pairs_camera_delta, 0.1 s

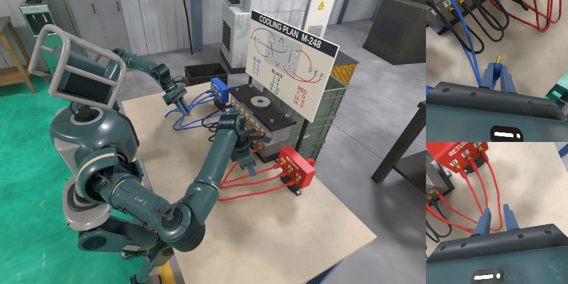R 130 90 797, 38 66 65, 11 66 -74, 28. L -127 -141 1116, 49 79 35, -48 59 -65, 16. Base. Camera 808, 1 -75 -67

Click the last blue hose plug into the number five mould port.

R: position x=+0 y=+0 z=+0 | L: position x=+39 y=-1 z=-24 rotation rx=+0.1 ry=-7.9 rz=-7.7 grip=-16 | base forward=+0 left=+0 turn_left=+0.0
